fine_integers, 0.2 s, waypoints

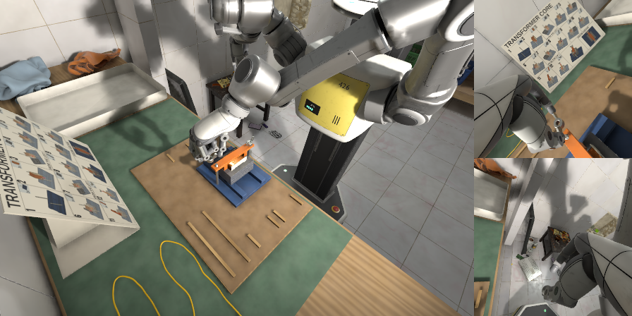R 363 -224 244, 0 0 -100, -51 -86 0, 14, tips 15 30 134, 16 74 135, 7 47 80, -11 44 71. L 614 -48 158, 1 0 -100, -96 29 -1, 23, tips 14 -23 134, 16 -75 135, 7 -48 70, -11 -46 61. Base. Camera 844 303 602, -46 -49 -74, -75 66 3
36296,-22439,24359,30272,-8314,-2,1435,1516,2976,13385,1644,7369,13527,678,4693,8001,-1082,4372,7099,61420,-4806,15763,-18751,25181,-113,2301,1398,-2264,13412,1631,-7541,13504,705,-4830,6999,-1071,-4575,6135,0,0,0

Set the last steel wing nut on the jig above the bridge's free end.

36330,-22441,24361,30274,-8313,0,1471,1501,2982,13388,1662,7471,13607,671,4689,7935,-1081,4374,7028,60332,-3965,15977,-19812,24316,37,755,1310,-3026,13288,1717,-6819,13352,706,-4836,6997,-1069,-4578,6128,-6,11,-2
